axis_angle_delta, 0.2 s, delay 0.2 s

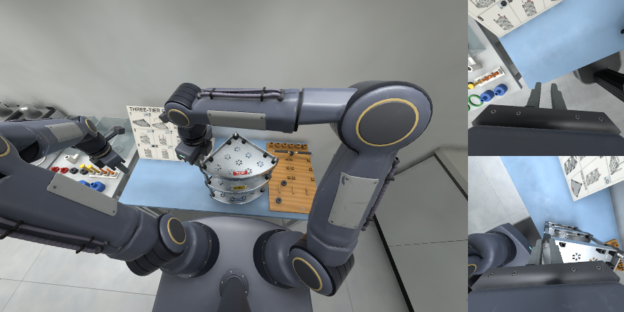R 302 142 351, 3 8 -100, 94 -34 0, 14. L 309 476 231, 0 0 -100, -50 -86 0, 20. Base. Camera 42 8 784, 55 4 -84, 8 -100 0

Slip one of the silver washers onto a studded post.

right position: 0.0 -0.1 -1.1; rotation: -0.97 0.19 -0.13 0.1; gripper: 0.0
left position: 0.0 0.0 0.0; rotation: -0.16 -0.28 -0.95 0.1
base: 0.0 0.0 0.0
